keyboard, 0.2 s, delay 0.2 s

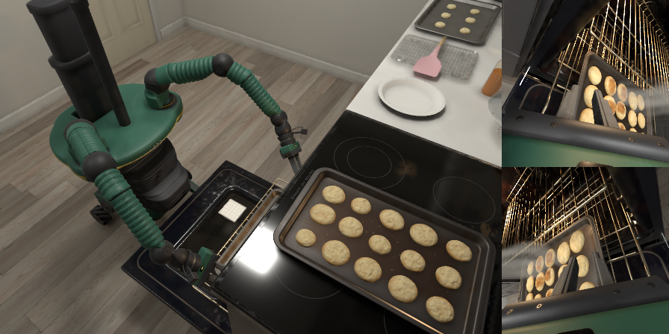R -73 1069 444, 76 65 -3, -46 50 -73, 27. L 203 1069 882, 36 65 -67, -46 -50 -74, 27. Base. Camera 1330, -1 75 66, 100 1 0

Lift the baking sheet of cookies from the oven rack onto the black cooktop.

R> f15 L> f16
